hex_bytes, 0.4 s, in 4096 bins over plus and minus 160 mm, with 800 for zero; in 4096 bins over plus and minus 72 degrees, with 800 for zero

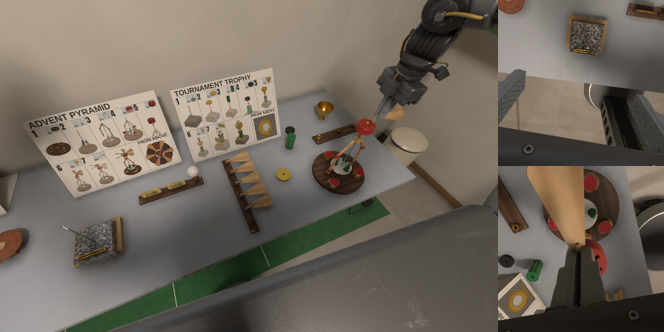R 396 420 492, -4 100 -2, 24 -1 -97, 3. L -528 241 204, 0 100 0, 96 0 30, 110. Base. Head -17 54. Camera 1490, 0 81 58, 100 0 0

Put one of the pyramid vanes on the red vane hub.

8068008637FF7FB7FBFFF800800800800800800000800800800800800
